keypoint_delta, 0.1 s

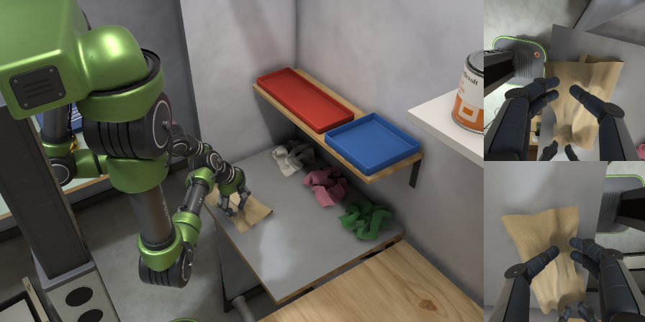R -89 1048 1019, 4 100 2, -82 4 -58, 15, tips 0 -16 145, 12 16 147, -12 16 147. L -189 1049 1146, 4 100 3, 81 -5 58, 15, tips 0 17 145, 12 -16 146, -12 -15 147. Base. Camera 1997, -4 64 77, 100 7 0

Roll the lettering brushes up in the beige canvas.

R495502497500501501500501501t500500500i500500499m500500499 L495501497504501503496501498t500500500i500500500m500500500 B500500500
